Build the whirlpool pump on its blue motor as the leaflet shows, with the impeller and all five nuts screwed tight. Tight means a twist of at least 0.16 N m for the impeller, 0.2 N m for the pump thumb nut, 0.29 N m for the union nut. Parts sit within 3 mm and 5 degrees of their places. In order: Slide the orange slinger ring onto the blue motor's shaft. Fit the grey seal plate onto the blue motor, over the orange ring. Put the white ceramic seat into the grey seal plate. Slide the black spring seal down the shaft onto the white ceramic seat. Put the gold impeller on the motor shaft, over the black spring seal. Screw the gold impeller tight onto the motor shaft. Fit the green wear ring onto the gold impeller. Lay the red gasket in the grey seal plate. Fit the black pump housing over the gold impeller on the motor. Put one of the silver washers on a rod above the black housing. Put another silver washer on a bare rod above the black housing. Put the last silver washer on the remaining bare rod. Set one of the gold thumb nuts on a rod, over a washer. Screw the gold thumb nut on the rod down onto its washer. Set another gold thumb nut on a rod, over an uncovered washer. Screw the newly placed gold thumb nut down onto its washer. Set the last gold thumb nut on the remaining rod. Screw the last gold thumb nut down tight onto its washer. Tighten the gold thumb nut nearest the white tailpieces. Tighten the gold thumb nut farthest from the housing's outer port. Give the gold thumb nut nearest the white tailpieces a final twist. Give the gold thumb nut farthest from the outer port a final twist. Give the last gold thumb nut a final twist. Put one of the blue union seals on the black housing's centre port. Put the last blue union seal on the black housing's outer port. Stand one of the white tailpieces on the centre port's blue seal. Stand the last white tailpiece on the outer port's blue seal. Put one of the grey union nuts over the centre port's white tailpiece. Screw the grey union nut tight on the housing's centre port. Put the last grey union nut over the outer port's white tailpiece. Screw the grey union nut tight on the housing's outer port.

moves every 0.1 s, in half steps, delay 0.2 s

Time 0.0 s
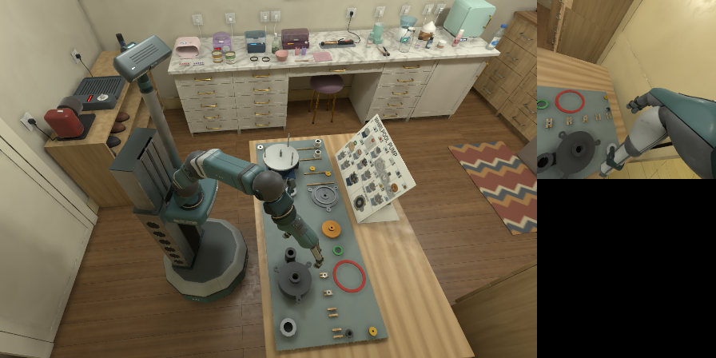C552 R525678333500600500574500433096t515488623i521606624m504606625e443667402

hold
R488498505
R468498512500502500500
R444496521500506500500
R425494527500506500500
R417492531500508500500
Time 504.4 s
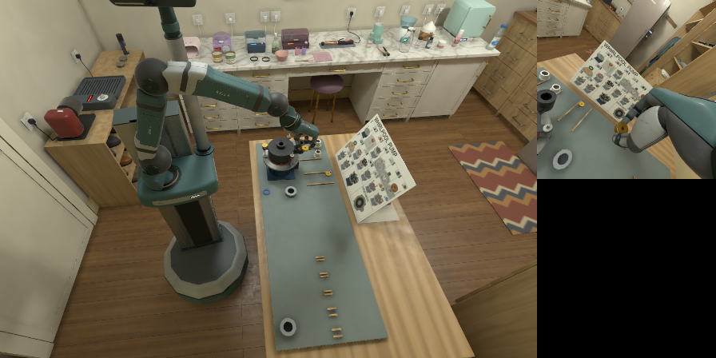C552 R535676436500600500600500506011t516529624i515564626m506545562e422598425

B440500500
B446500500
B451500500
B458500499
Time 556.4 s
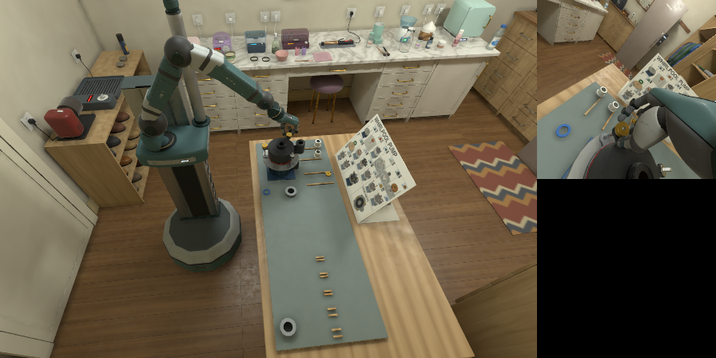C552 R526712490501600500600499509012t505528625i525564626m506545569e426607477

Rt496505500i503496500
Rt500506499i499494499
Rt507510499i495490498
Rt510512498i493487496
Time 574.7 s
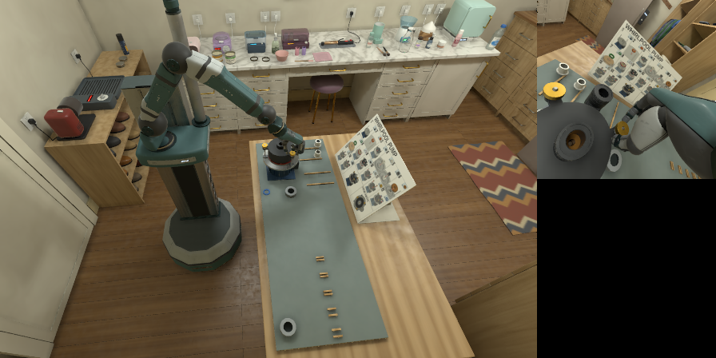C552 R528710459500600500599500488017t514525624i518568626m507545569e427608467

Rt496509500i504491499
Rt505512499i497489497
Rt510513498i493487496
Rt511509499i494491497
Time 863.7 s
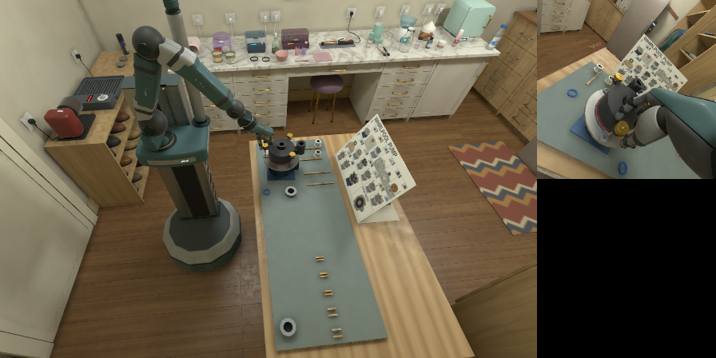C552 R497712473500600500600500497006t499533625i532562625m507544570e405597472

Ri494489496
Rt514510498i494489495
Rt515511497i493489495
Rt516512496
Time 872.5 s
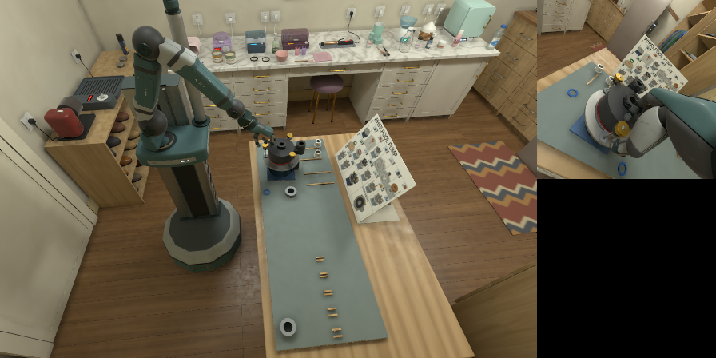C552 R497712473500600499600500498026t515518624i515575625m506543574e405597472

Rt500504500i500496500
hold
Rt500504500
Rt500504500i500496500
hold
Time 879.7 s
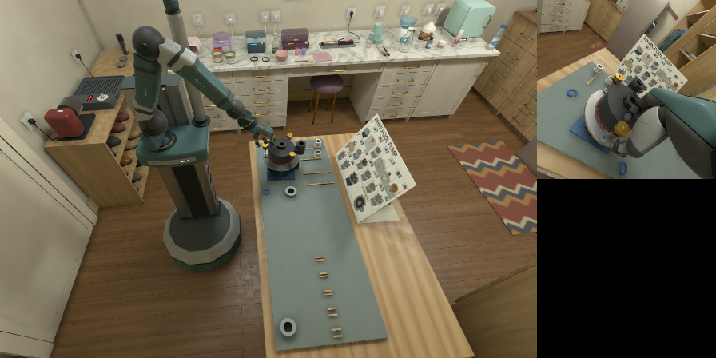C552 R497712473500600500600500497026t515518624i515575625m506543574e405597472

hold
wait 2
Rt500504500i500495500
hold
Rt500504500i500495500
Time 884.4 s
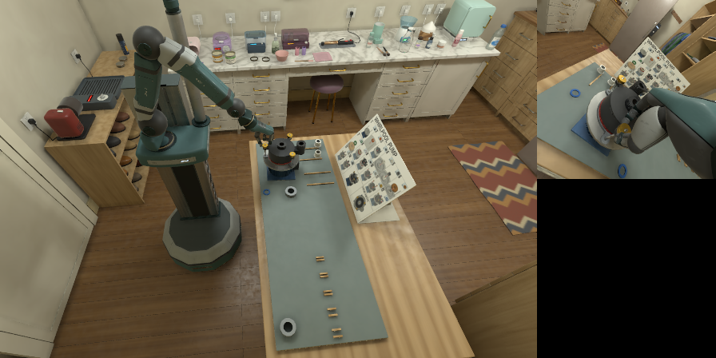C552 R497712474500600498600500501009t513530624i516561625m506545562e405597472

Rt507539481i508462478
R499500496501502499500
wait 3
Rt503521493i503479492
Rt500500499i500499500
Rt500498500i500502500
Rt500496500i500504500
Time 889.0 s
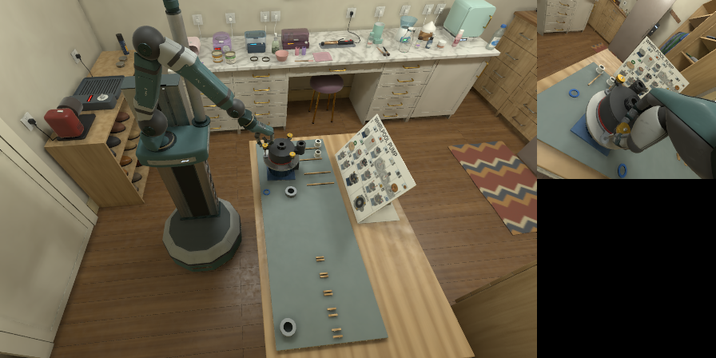C552 R497712474500600499600500499010t515528624i516563626m506543574e405597472

Rt505539481m500500497
Rm500500497
R500498497m500500497
hold
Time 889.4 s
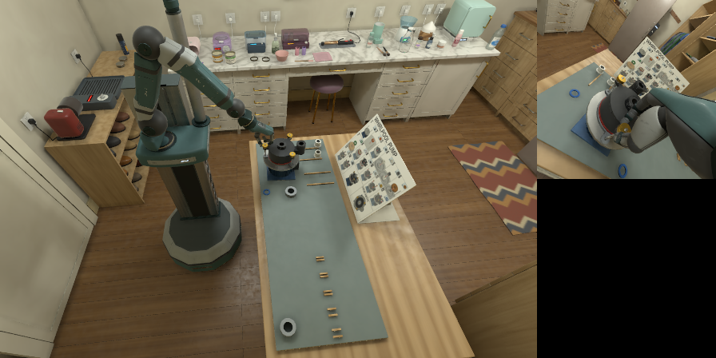C552 R497712474500600499600500500007t515530624i516561625m506543569e405597472

R500498497m500500497
hold
R499498499m500500497
hold
R500498497
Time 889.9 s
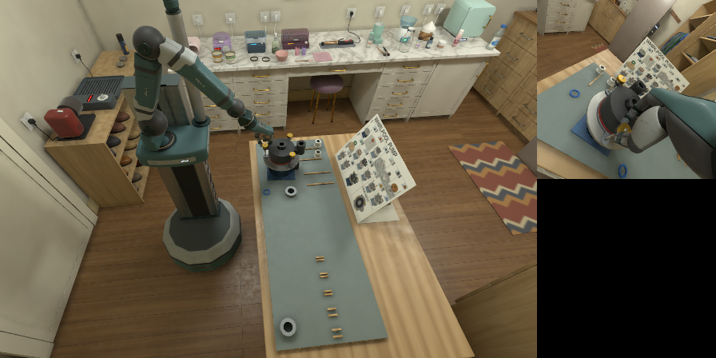C552 R497712474500600499600500500007t515530624i516561625m507543565e405597472

Rm500501499
R495500491t499521488i506469480
R495498494m500501499
R496498496501502501500i506468479m500501499
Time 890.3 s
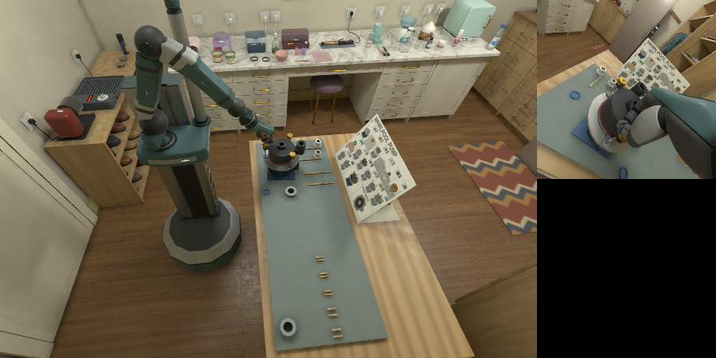C552 R498712475501600499600499500000t522548618i518552622m507544564e406598472

R497500497t498522488i507466479
R497500497500500500500t492492506i498508502m500499512
R497500497
R499500499t492494505
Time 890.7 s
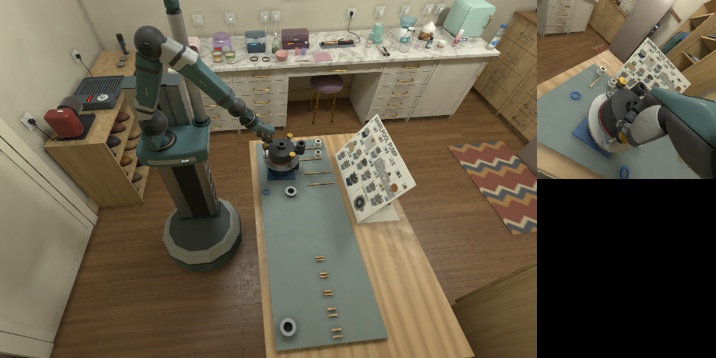C552 R498712476500600500600500500000t524548619i517551623m507545563e406598472

Rt494497502i500501500
Rt496513494i503482493m500500498
Rt499527484i507468483m500500497
Rt500533478i508464478m500500497
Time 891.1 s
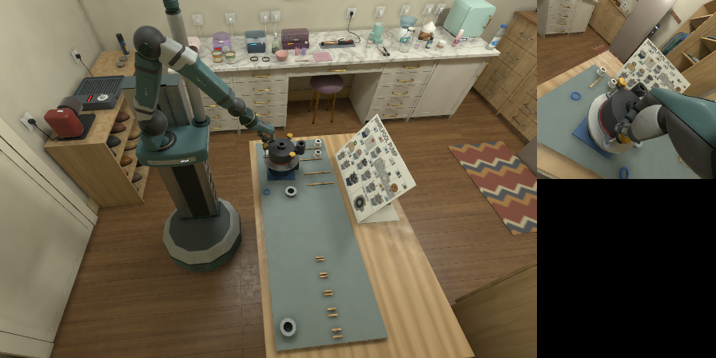C552 R498711476500600500600500500000t521545623i516558625m507544575e406598472

Rm500500498
Rt498523485i506471483m500500498
Rt494500498i502491495m500500501
Rt492476504i499514501m500500502
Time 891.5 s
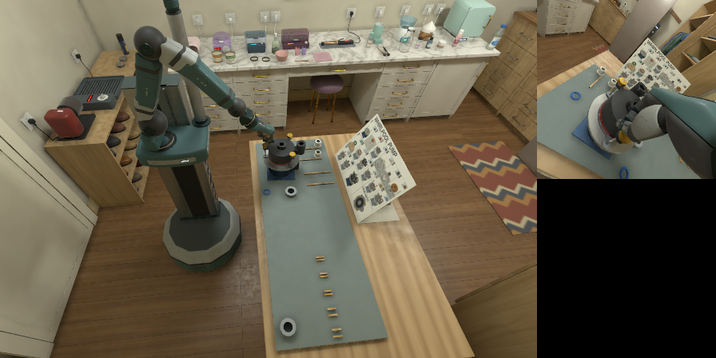C552 R499712476500600500600500500000t524551620i517554624m507544571e406598472

Rt492470504i499521502m500499503
Rm500500502
Rt494480501
Rt498493500
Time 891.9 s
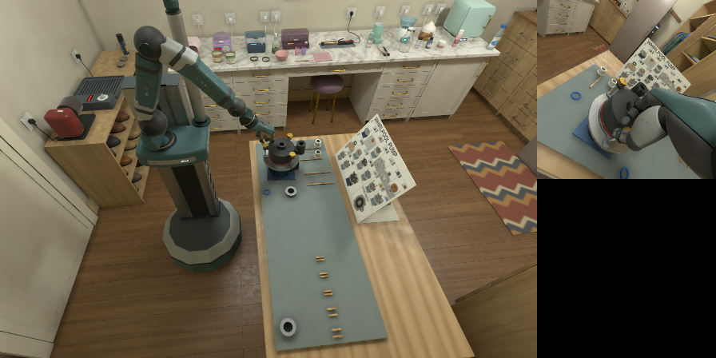C552 R498712476500600500600500500013t518528624i516569625m507543573e406598472

Rt500498500
Rt501501500
hold
Rt500501500
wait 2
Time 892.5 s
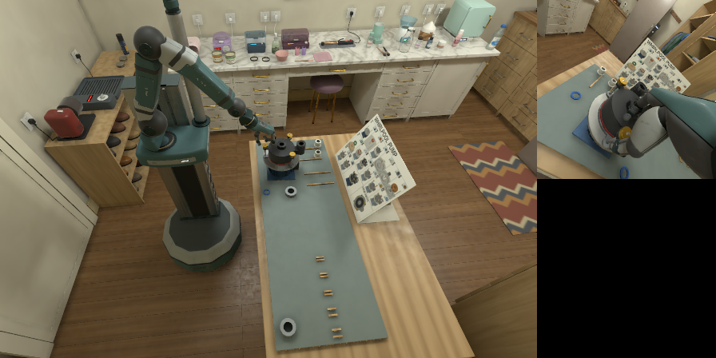C552 R498712476500600500600500500026t515518624i515575626m507544574e406598472

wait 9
R500498503497496500500
R498498504497494500500
R500500503497496500500
hold
hold
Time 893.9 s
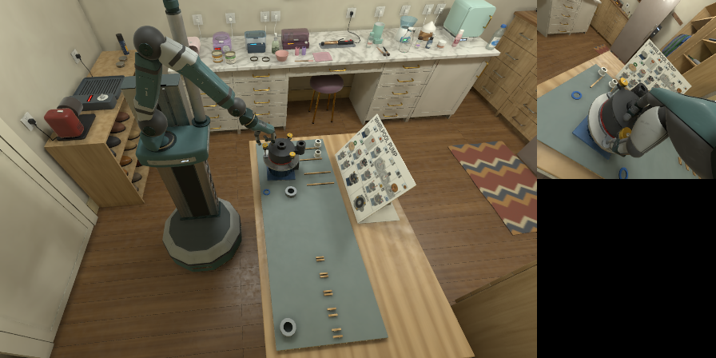C552 R498711476500600498600500502026t515518624i515575626m507544574e406598473

hold
R497500497497496500500t500504500i500496500
R498500494493492501500t500506500i500493499
R496498493490488501500t500504500i500497500
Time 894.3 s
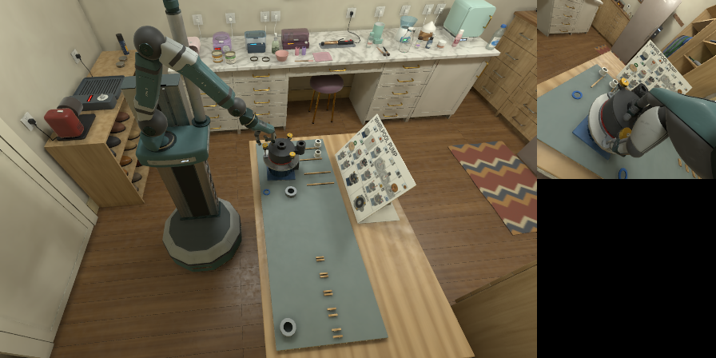C552 R498712476500600498600500503026t515518624i515575626m507544574e406598473

R496498490489488499500t500508499i500491499m500500499
R495500491490490498500t499500500i500501500m499500500
R496500493493492498500t500499500
Rm500500501
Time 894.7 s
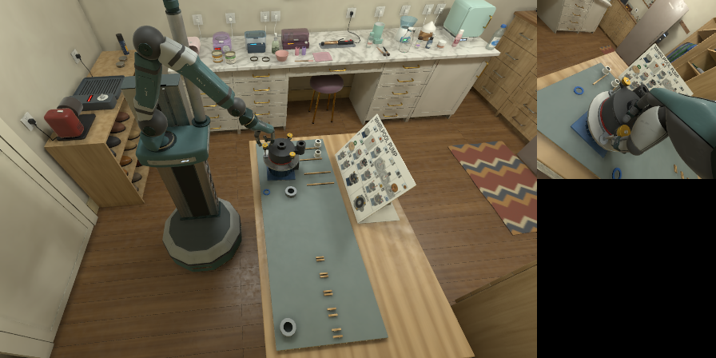C552 R498711475500600492600500510019t515523624i516570625m507544574e405598472

hold
hold
Rt500505500i499496500
hold
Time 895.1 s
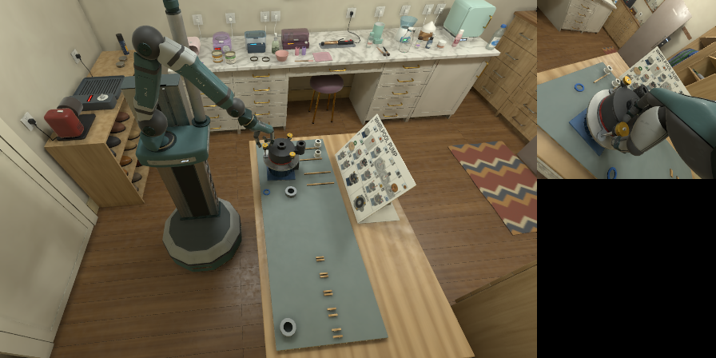C552 R497711473502599488599500514019t515523624i516571625m506544574e405597472

Ri500496500
Rt500504500i500495500
Rt500499500i500495500
Ri500495500
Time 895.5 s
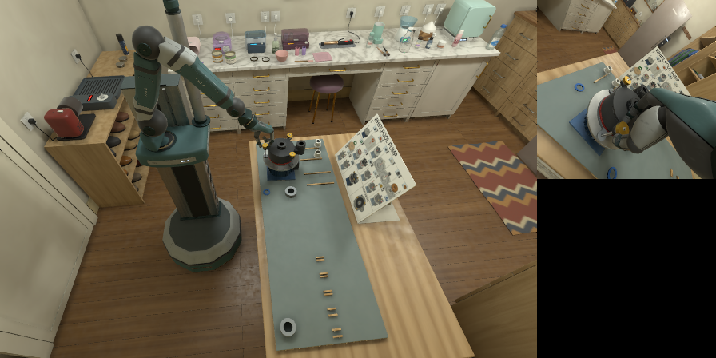C552 R497711473502599488599500514013t515527624i515567625m507544574e405597472

Rt500506499i501495499
Rt501517496i502487496m500500497
Rt502525492i504478491
Rt502525491i504476490m500500497
Rt503526491i505475490m500500497
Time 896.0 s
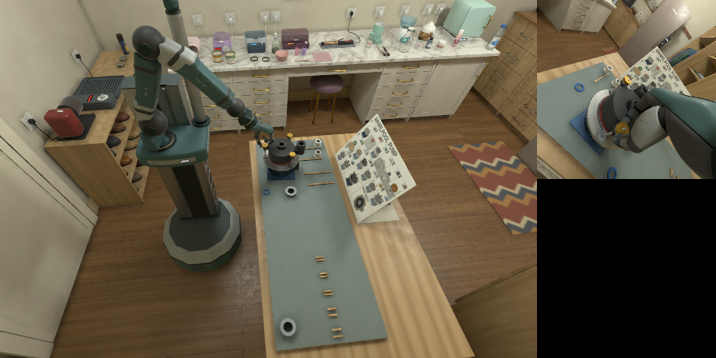C552 R497711473502599488599500514010t515529624i515564625m507544573e405597472

Rm500500497
Ri500476490m500500497
Rt504521493i490489495m500500497
Rt505522492i492487494m500500497
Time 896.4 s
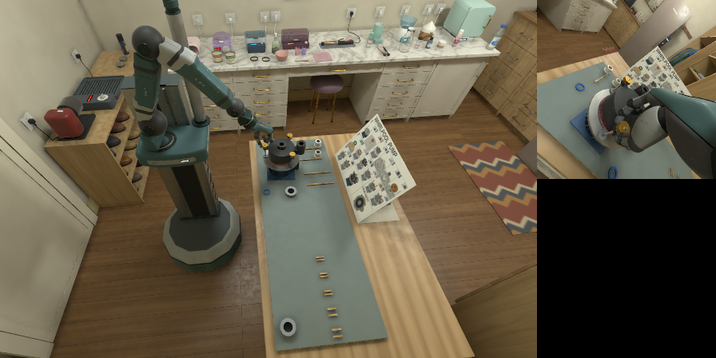C552 R497712473502599488599500514002t512532624i529553623m507544569e405597472

R506498489i500484492m500500497
R502498487503504500500t500523491i502481491m500500497
R502498487506510500500
R502498487510516502500
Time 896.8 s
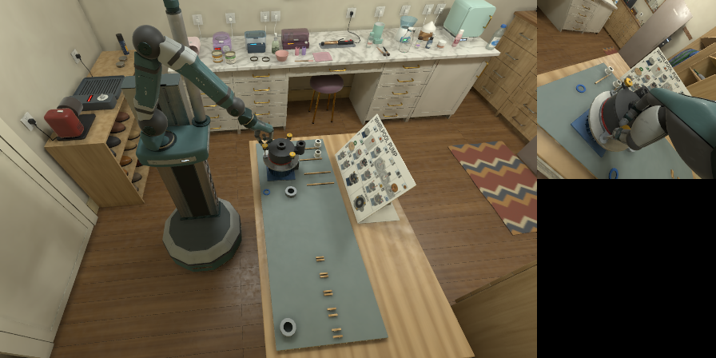C552 R497712475502599488599500515000t520535623i518557624m507544566e405597473

R501498486514522501500t497520492m500501498
R498498486516524499500
R497498484516526499500
R497498484516526499500
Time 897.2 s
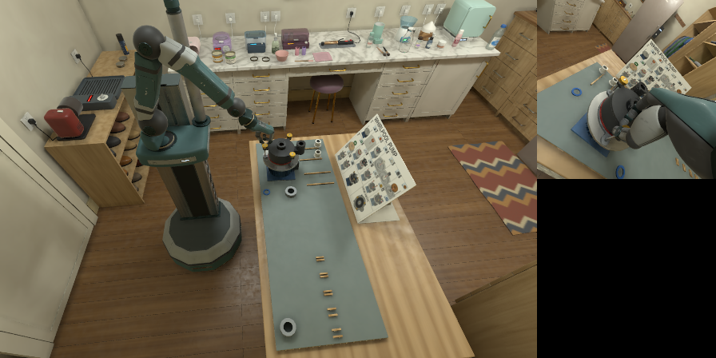C552 R498712474500600497600500502000t522537623i517557624m507544563e405597472

R495498486516524499500
R494498487511520498500
R494498487509514498500
R494498490506508500500
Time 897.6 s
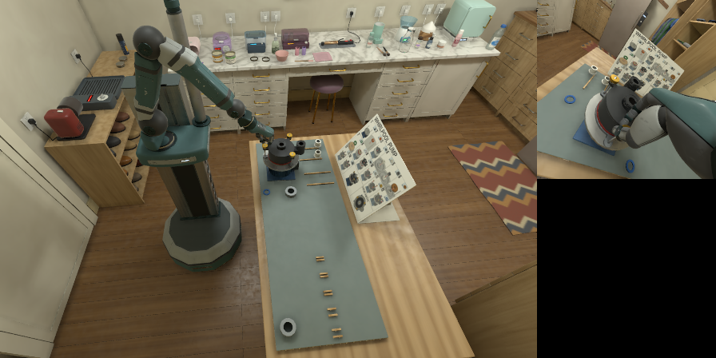C552 R498712474501600508599500486000t523538623i517558624m507545562e405597472

R494498490503504500500
hold
Rt494508496
R496498496500500500500
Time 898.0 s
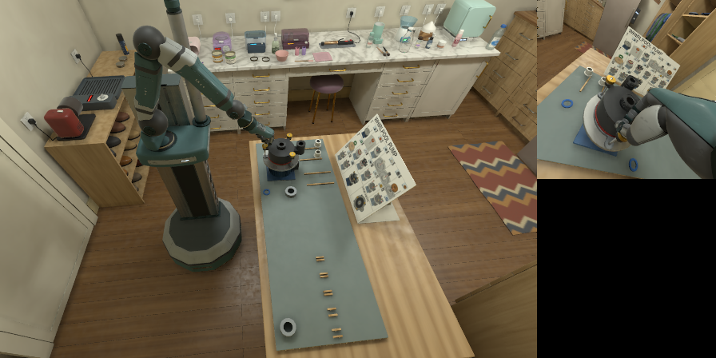C552 R498712474503599512598500480000t524548619i517556624m507545562e405597472

hold
Rt495509496i503481491
Ri503481492
hold
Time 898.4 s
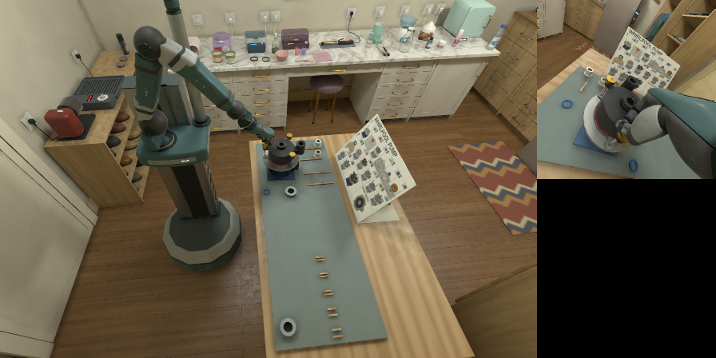C552 R499712474503599512598500480000t524548619i517554623m507545562e406598472

R497498497500500500500i503480491
Rt494510496
hold
Rt495509495
R499500499
Ri502481491
Ri502482491
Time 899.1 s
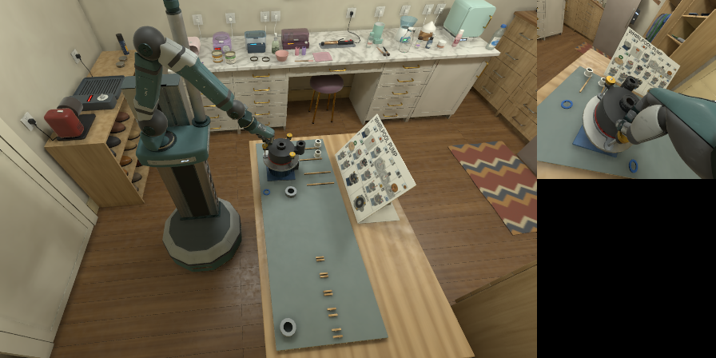C552 R499711474503599512598500480000t524549619i518554624m507545562e406598472

Rt495508495
Rt496506495i500483492m500500501
Rt494496499i498492496m500499503
Rt492480503i494510502m500500507
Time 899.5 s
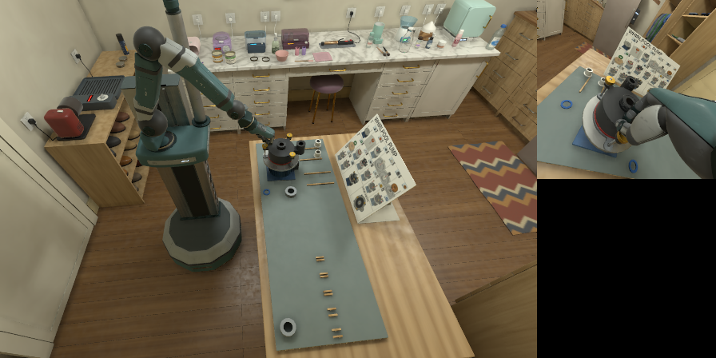C552 R499711474503599512598500480000t525548619i519553624m507545562e406598472

Rt491471504i492523504m500499510
Rt491472504i496524504m500500509
Rt490475504i498515502m500499504
Rt494490502m499500502
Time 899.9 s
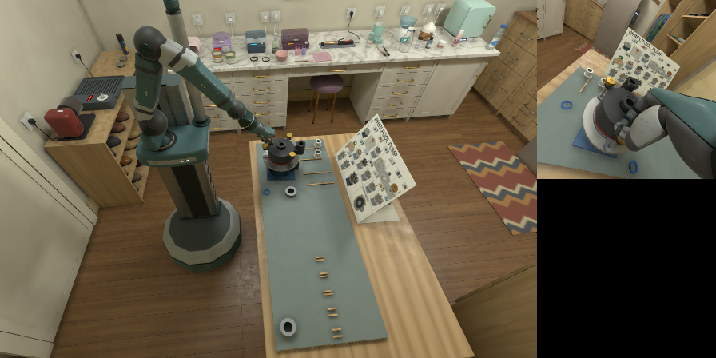C552 R499711474503599512598500480001t524537619i516562626m507544569e406598472

Rt498500501i499502500
Rt501505501
hold
Rt501503501
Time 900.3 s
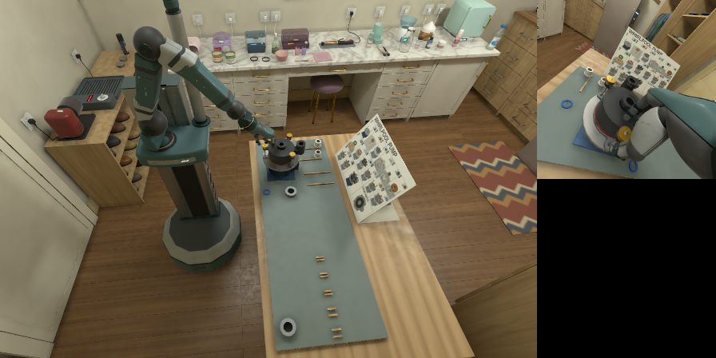C552 R499712474503599512598500480031t514514623i514577628m506543574e406598472

Rt500502500
hold
Rt500501500
hold
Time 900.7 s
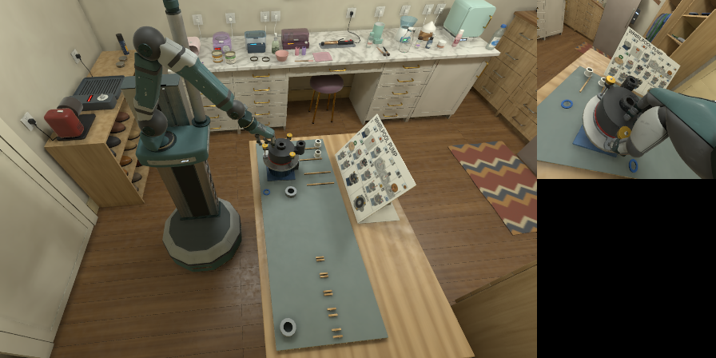C552 R499712474503599512598500480025t515520624i514577628m506544574e406598472

hold
Rt500501500
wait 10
R492500494496496501500t500502501i500498500
R485500489491490502500
R485500489487484503500
R489500494486482502500i500498499
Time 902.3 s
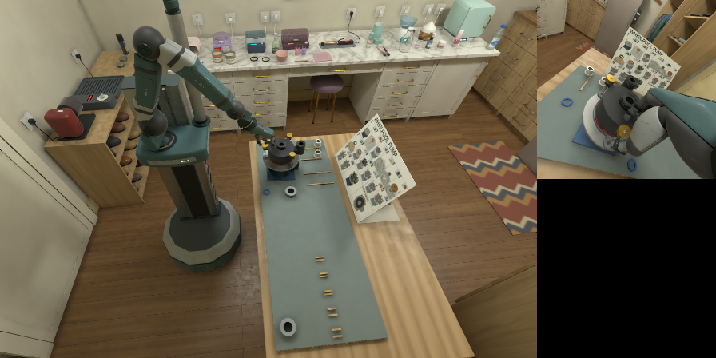C552 R498712473502599510598500482024t516522624i514577628m506544574e405598472

R495500497489484502500i500497498
R497500497491488502500i500497497
Ri500499499
Ri499502501
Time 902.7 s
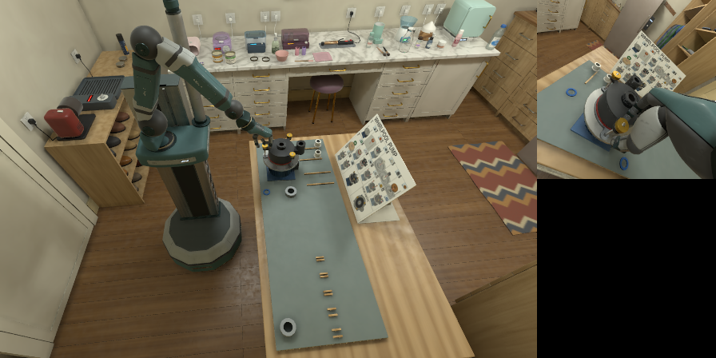C552 R496712471499600501600501494021t516523625i515573626m506544574e404597472

Ri499503502
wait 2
R504500504500498500500i500499500
R509500508i500498499
R508500506i500499500
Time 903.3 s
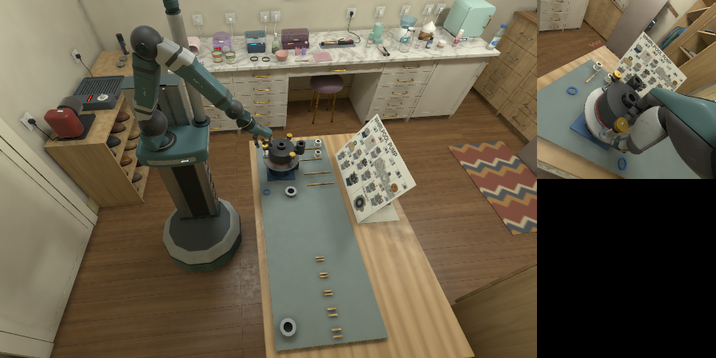C552 R496711471499600500600501496022t516523625i514576627m506543574e404597472

hold
R500500500
Ri500499500
hold
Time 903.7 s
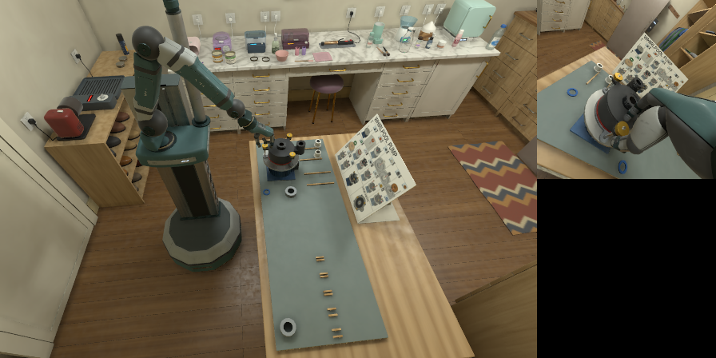C552 R497711472499600500600501496022t516523625i514575627m506543574e405597472

Ri500498499
R500500500
Ri500498499
R501500501i499501501
Ri499502501
R500500500
hold
Ri500499499
Rt499504499i500493499
Rt500507499i501488499
Ri501490500
